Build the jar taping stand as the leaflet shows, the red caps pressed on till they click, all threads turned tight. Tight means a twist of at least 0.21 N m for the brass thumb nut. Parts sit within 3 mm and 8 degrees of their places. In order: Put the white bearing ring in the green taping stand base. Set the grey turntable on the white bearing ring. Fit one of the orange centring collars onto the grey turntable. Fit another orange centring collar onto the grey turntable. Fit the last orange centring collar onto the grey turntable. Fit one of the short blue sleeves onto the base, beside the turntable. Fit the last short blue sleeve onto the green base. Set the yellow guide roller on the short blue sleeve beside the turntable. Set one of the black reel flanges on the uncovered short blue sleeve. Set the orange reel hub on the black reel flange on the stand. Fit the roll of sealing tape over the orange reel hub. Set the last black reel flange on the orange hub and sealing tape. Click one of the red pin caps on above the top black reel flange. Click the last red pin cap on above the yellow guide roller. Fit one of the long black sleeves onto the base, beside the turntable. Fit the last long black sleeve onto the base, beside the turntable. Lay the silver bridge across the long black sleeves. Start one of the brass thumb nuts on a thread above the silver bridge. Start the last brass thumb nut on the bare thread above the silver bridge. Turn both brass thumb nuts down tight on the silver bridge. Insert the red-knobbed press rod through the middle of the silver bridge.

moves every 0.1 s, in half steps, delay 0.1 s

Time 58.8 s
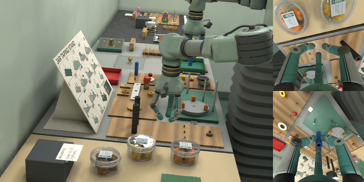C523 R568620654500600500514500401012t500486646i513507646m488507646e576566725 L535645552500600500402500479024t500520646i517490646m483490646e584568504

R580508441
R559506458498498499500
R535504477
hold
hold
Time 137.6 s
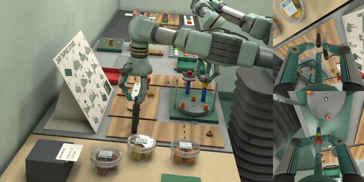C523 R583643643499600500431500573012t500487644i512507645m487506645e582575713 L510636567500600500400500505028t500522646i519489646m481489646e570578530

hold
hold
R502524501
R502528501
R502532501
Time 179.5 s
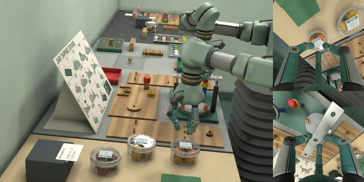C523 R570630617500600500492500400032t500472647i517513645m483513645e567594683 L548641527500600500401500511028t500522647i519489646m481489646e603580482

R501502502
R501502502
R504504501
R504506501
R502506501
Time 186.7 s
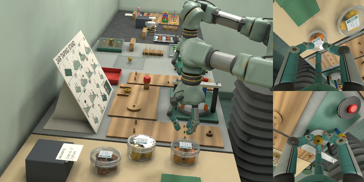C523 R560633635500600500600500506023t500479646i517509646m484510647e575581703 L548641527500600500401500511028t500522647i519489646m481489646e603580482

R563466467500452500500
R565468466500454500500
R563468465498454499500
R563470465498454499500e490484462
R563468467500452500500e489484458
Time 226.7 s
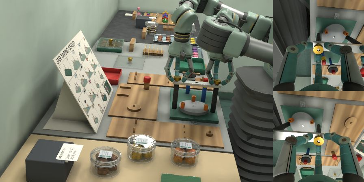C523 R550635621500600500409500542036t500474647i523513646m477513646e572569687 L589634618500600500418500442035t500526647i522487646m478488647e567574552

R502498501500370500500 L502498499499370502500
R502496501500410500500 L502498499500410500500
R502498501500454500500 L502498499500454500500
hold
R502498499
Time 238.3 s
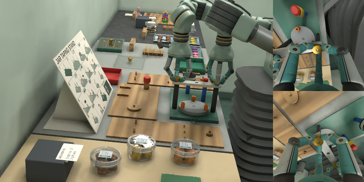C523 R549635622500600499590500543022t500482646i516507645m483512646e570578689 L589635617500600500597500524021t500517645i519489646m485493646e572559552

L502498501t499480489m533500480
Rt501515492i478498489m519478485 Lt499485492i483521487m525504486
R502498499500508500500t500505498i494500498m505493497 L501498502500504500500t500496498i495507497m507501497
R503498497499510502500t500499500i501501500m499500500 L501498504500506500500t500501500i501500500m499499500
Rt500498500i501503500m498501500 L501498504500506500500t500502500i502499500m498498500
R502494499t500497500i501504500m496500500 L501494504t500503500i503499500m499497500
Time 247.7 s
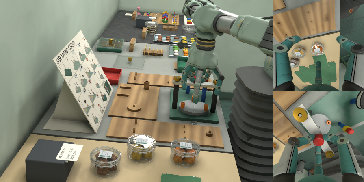C523 R569634620500600500591500541026t500480647i518511646m482510646e570577690 L560622554500600500598500521109t500563647i554469647m446469647e598560495

R502500501500502500500t500498500i502501500m498501500
R502498501t500497500i502502500m497501500
R502484501t500496500i503502500m496502500
R503466503t500495500i504502500m496502500
R503440511i503501500
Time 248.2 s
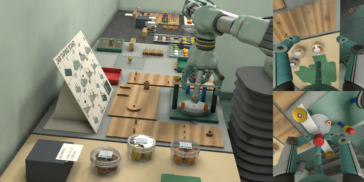C523 R569634619500600500592500540033t500476647i521513646m479512647e570577689 L560622554500600500598500521109t500563647i554469647m446469647e598560495

R504424524t500497500i503501500m497502500
R501416548t500490500i509505500m491505500
R503420571t500482500i516509500m484509500
R501434594t500476500i521512500m479512500
R502450606t500474500i524514500m477514500
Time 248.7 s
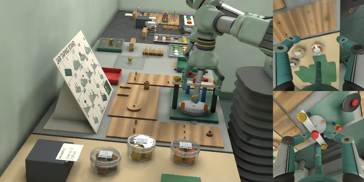C523 R569619626500600500592500540056t500463647i531518647m469518647e575567696 L561622554500600500598500521109t500563647i554469647m446469647e598560495

R502468606
R502482598t500490499m490506499
R503490580
R503496557
R502498532
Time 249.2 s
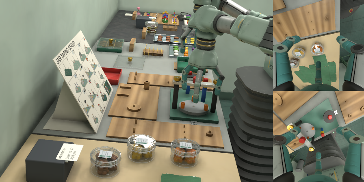C523 R569612648500600500592500540109t500437647i554531647m446531647e587564715 L561622555500600500598500521109t500563647i554469647m446469647e598560495

hold
hold
hold
hold
hold
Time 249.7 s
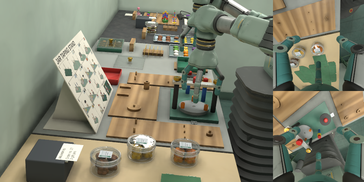C523 R569612652500600500592500540110t500437646i554531647m445532646e590565718 L560622555500600500598500521109t500563647i554469647m446469647e598560495

hold
hold
hold
hold
hold
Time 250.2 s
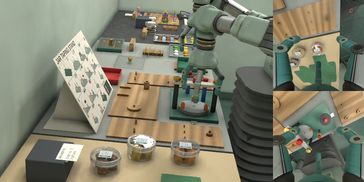C523 R569612652500600500592500540110t500437646i554531647m445532646e590565718 L561622555500600500598500521109t500563647i554469647m446469647e598560495

hold
hold
hold
hold
hold
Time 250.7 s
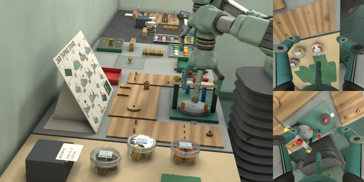C523 R569612652500600500592500540110t500437646i554531647m445532646e590565718 L561622555500600500598500521109t500563647i554469647m446469647e598560495

done
